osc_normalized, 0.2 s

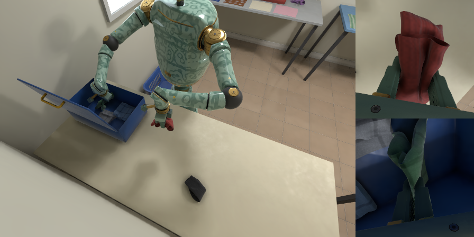R 526 -245 89, -6 -41 -91, 31 -87 37, 3. L 427 264 233, 0 0 -100, -84 -55 0, 33. Base. Camera 714 635 960, -41 -38 -83, -70 71 1

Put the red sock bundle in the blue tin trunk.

[-0.022, 0.066, -0.052, 0.000, 0.000, 0.000, 1.00, 0.000, 0.000, 0.000, 0.000, 0.000, 0.000, 0.39, 0.000, 0.000, 0.000]
